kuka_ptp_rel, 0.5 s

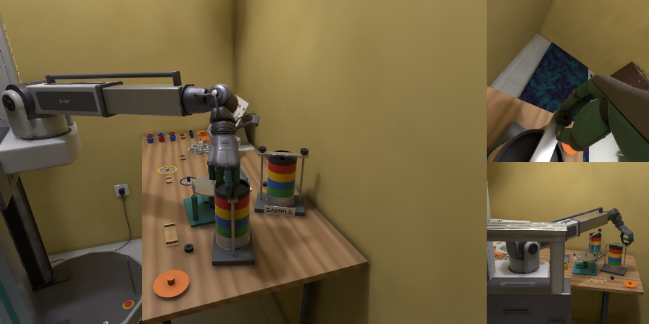R joints 50 94 244 -33 -77 66, 483 -664 1019, 1 0 -100, -40 -92 0, 23, tips 15 28 122, 24 67 123, 6 65 123, -9 31 79, -18 32 70. Torso joints 672. Base. Camera 204 -1240 1376, 43 80 -40, 88 -47 0

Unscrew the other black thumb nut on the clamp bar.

PTP_REL {A1 6.61, A2 0.29, A3 -41.2, A4 26.96, A5 19.63, A6 -55.38}
GRIP(4.7)
SET_thumb({thumb_x 1.1, thumb_y 16.0, thumb_z -6.5})
SET_index({index_x -1.2, index_y -7.3, index_z -1.9})
SET_middle({middle_x -0.1, middle_y -6.6, middle_z -3.8})
SET_ring({ring_x 0.1, ring_y -1.2, ring_z -5.3})
SET_little({little_x 1.5, little_y -1.5, little_z -6.8})
